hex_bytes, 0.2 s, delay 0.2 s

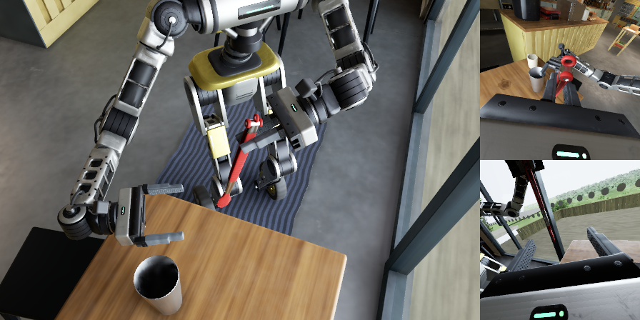R -134 709 399, 100 -2 9, 10 4 -99, 101. L 7 553 458, -89 32 -32, -33 0 94, 14. Camera 1709, 0 80 60, 100 0 0

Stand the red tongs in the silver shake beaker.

7908926B36677348210378908568A280C6CC7F7FFE
